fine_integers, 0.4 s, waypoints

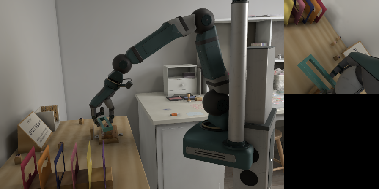R 404 329 915, -1 -16 -99, 62 77 -13, 20, tips 15 22 125, 15 70 126, 7 44 67. Base. Camera -243 1054 1204, 53 -83 -19, -85 -53 -4
40354,32866,91486,10200,29159,-2364,1993,1531,2215,12457,1484,6972,12591,677,4445,6678,0,0,0

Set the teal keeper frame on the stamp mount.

45053,26262,92272,12634,28560,-3368,436,1500,2845,12360,1524,6353,12431,677,4447,6668,4,0,1
